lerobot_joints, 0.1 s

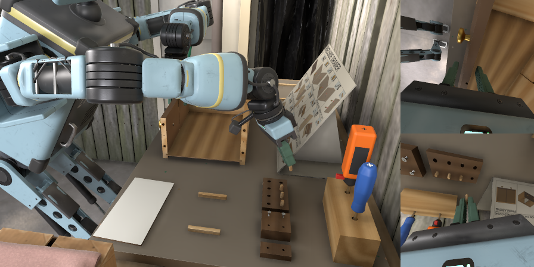R joints 137 29 -115 77 90 -57 27, 699 -193 118, 43 5 -90, -36 92 -12, 6. L joints 134 29 -93 128 100 -87 9, 359 79 137, 0 1 -100, 100 1 0, 40. Torso joints 346. Base. Camera 618 -916 551, -16 87 -46, 98 18 0
{"right_j1.pos": 137.1, "right_j2.pos": 28.8, "right_j3.pos": -115.0, "right_j4.pos": 77.3, "right_j5.pos": 89.6, "right_j6.pos": -57.2, "right_j7.pos": 27.5, "right_grip.pos": 6, "left_j1.pos": 133.6, "left_j2.pos": 28.8, "left_j3.pos": -92.5, "left_j4.pos": 127.7, "left_j5.pos": 100.5, "left_j6.pos": -86.5, "left_j7.pos": 8.9, "left_grip.pos": 36, "t1.pos": 345.5, "forward.pos": 0.0, "left.pos": 0.0, "turn_left.pos": 0.0}

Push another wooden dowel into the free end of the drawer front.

{"right_j1.pos": 138.1, "right_j2.pos": 32.4, "right_j3.pos": -114.7, "right_j4.pos": 81.7, "right_j5.pos": 85.2, "right_j6.pos": -51.8, "right_j7.pos": 16.9, "right_grip.pos": 0, "left_j1.pos": 136.5, "left_j2.pos": 29.3, "left_j3.pos": -88.9, "left_j4.pos": 126.4, "left_j5.pos": 106.0, "left_j6.pos": -89.2, "left_j7.pos": 8.9, "left_grip.pos": 36, "t1.pos": 345.0, "forward.pos": 0.0, "left.pos": 0.0, "turn_left.pos": 0.0}
